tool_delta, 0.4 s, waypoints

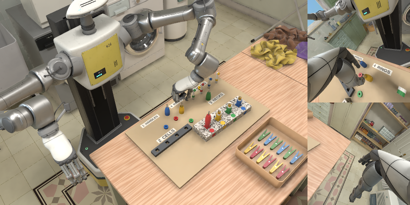R -322 827 491, 0 100 0, 58 0 -81, 104, tips 9 -10 133, 25 112 135, 7 113 135, -11 113 131. L 75 969 915, 0 100 0, 98 0 17, 20, tips 14 -25 134, 16 -77 136, 7 -47 80, -11 -44 71. Base. Camera 1076, -4 73 68, 100 6 0

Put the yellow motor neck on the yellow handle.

R500500500 L499501571500500500501t500500500i500500500m500500500r500500500 B500500500
